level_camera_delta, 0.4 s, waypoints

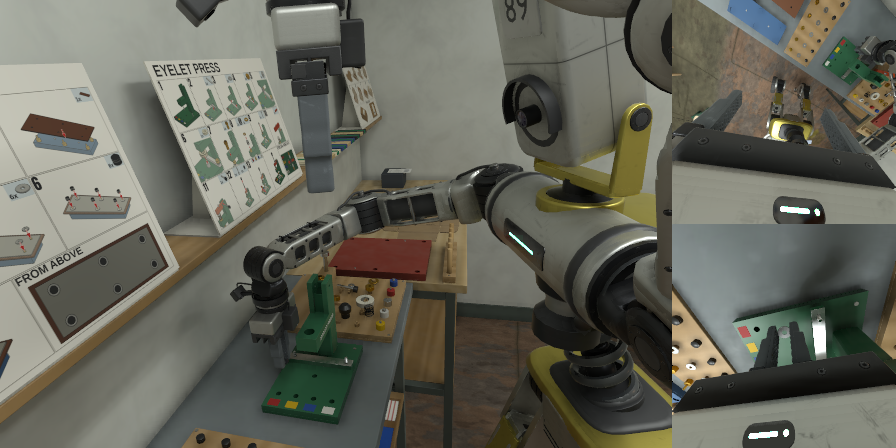R -152 545 707, 3 100 -1, 28 0 96, 17. L -21 81 382, 0 100 0, -4 0 100, 110. Base. Camera 1429, -3 35 94, 100 8 0

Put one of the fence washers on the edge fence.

R514501548500499500483 L500500500 B500500500
